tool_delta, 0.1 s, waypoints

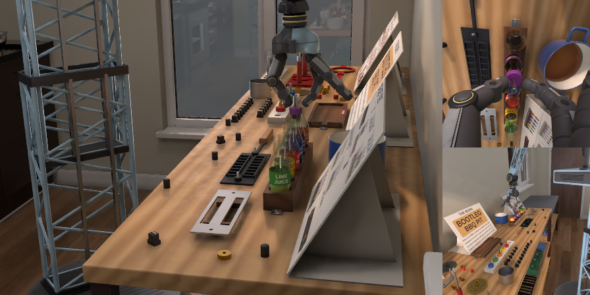R 176 365 1569, 3 100 -2, 97 -3 -24, 21, tips 0 -23 176, 30 118 163, 0 21 178, -30 125 157. Base. Camera 546, -1 30 96, 100 3 0

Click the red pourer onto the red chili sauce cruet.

R510498476501500500501t500499500i500505495m500500500r500499500
